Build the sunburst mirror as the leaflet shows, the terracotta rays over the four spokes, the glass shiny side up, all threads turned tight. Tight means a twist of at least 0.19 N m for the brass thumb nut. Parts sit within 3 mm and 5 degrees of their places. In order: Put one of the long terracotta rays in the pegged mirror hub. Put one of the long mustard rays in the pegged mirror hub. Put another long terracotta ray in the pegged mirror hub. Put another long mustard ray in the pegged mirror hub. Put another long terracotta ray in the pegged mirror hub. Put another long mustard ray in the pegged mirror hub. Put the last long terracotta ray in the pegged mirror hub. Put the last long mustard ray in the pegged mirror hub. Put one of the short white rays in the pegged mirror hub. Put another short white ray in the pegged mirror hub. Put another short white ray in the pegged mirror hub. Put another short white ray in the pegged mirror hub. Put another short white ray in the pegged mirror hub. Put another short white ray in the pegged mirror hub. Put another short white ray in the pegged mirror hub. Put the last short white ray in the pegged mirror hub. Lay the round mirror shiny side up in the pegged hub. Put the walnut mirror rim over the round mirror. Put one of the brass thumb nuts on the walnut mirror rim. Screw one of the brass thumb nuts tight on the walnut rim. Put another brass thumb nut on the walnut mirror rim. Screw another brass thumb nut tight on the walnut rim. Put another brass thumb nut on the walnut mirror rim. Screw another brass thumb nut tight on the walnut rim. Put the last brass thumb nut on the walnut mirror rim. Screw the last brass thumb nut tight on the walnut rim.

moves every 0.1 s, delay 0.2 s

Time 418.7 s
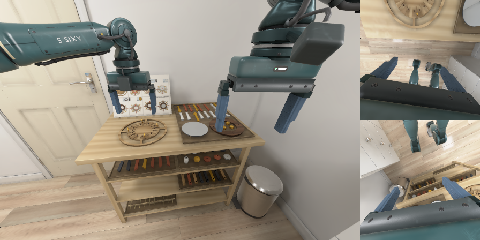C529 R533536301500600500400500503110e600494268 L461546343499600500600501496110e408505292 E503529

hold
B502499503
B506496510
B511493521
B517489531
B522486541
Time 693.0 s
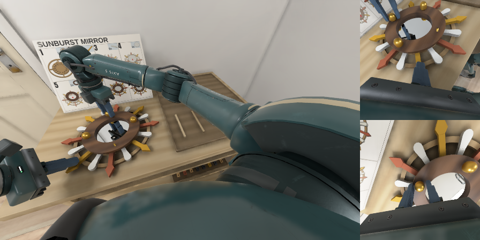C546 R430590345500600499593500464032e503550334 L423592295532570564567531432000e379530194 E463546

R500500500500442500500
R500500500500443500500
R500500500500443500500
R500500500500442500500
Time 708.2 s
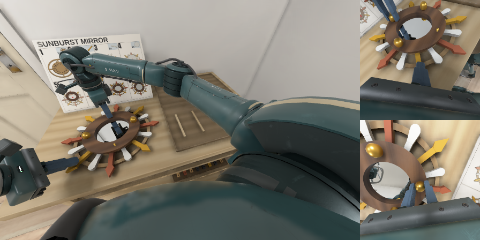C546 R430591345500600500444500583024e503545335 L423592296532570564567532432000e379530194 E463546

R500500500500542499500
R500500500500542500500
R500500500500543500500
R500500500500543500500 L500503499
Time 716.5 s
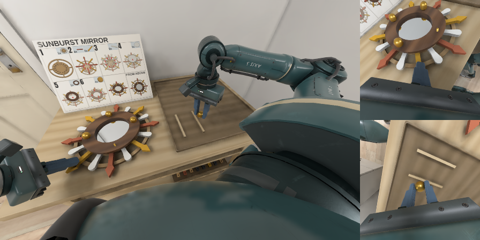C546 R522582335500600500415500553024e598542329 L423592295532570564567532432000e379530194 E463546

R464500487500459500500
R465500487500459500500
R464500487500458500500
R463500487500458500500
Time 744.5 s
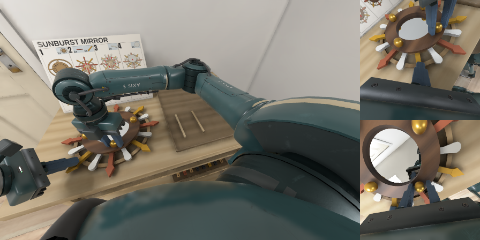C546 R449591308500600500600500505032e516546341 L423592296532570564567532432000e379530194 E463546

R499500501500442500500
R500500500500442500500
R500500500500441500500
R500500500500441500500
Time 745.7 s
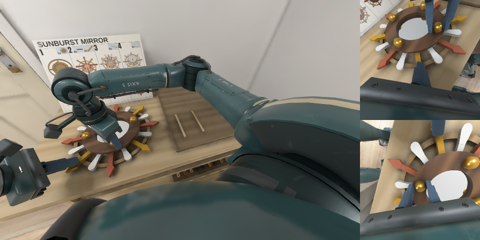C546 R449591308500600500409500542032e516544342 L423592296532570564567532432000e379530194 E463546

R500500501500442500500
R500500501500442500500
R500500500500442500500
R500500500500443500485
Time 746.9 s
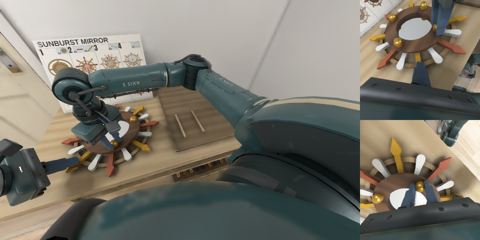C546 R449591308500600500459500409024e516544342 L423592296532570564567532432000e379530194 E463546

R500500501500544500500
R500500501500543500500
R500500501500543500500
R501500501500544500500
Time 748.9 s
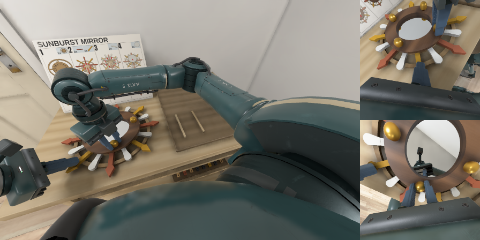C546 R449591308500600500553500585024e516546341 L423592296532570564567532432000e379530194 E463546

R501500500500543499500
R501500500500544499500
R501500500500545500500e502499501
R501500501500543500500
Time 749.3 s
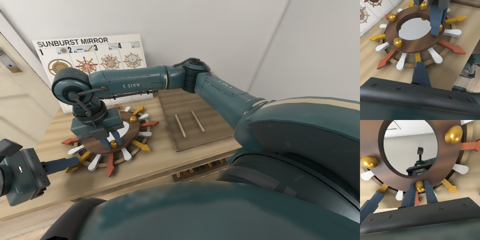C546 R449591308500600500593500537024e516546341 L423592295532570564567532432000e379530194 E463546

R501500501500535499500
R501500501500525499500
R501500500500515500500
hold
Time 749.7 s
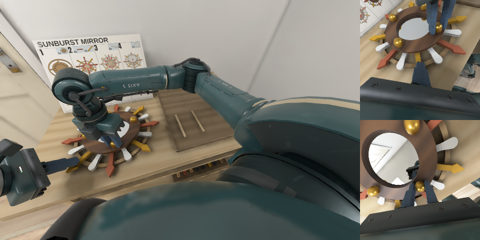C546 R449591308500600500598500478024e516546341 L423592296532570564567532432000e379530194 E463546

hold
R501500500500500499514 L500497499
R501499500 L500490499499500500538
R501494500 L498479496
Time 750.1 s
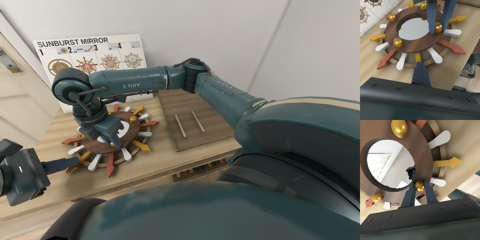C546 R449591308500600500594500466024e516546341 L423592295532570564567532432000e379530194 E463546

R500487500 L495473491
R502475501500499500500e502482502 L492474485
R506466504500496500500 L489477481
R518467513500490500500e521467507 L488480477
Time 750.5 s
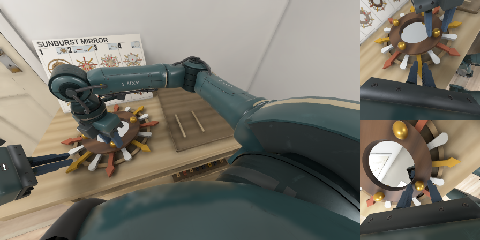C546 R450588308501600500594499466038e516545341 L422584293532571563567531432017e380529189 E463546

R531473521500485500500e537468511 L488484477
R539479526500481500500e546483512 L490488481
R541485528499478500500e548495510 L493491487
R542488529500478500500e550492506 L497496494
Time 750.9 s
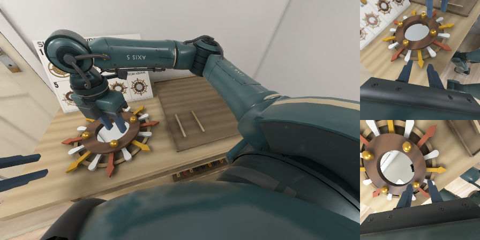C546 R457574314500600500598500479038e525532344 L417575283532571563567531432038e383531176 E463546

R541488529500479500500e547491502 L499499499
R537489526500482499500
R533491522500486499500
R524493516500491500500
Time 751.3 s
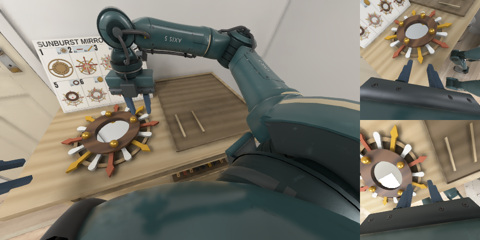C546 R476568326500600500599501512038e547529347 L415572280532571563567531432038e384533171 E463546

R514496510500496500500
R506499505
hold
hold
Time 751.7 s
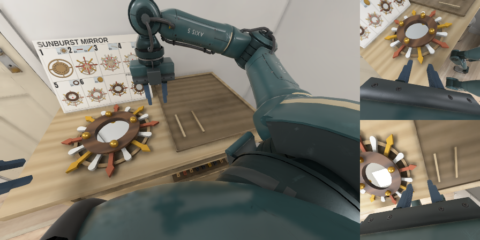C546 R486565333500600499597501526038e558530346 L414573280532571563567531432038e384533171 E463546

hold
R500500500500499500500
hold
hold
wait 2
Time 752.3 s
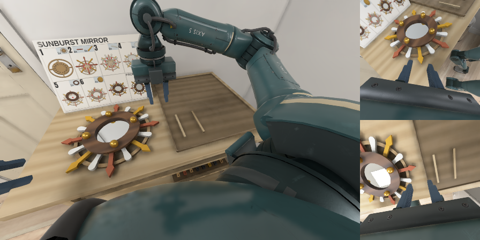C546 R487565334500600500596500527038e559530346 L414573280532571563567531432038e384533171 E463546

hold
hold
hold
hold
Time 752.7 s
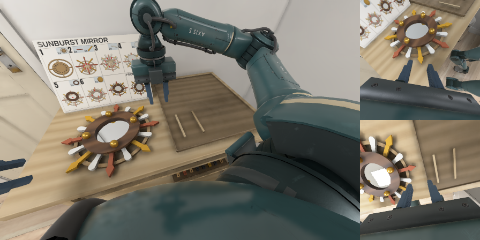C546 R487565334500600500596500527038e559530346 L414573280532571563567531432038e384533171 E463546

hold
hold
hold
hold
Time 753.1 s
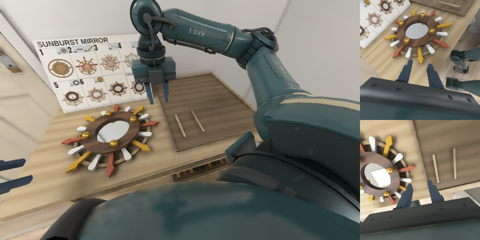C546 R487565334500600500596500527038e559530346 L414573280532571563567531432038e384533171 E463546

done
